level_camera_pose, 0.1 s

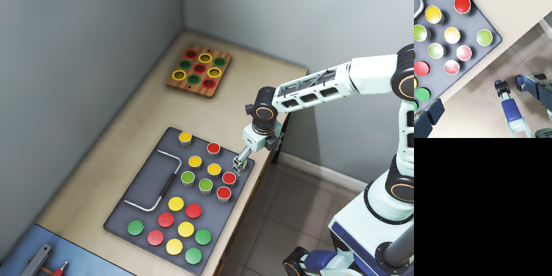R 157 1085 664, 0 100 0, 79 0 62, 138. Base. Camera 2072, 0 82 57, 100 0 0
R539771416500600500579500562138 B500500500

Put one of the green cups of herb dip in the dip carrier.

R539772417500600500579500562138
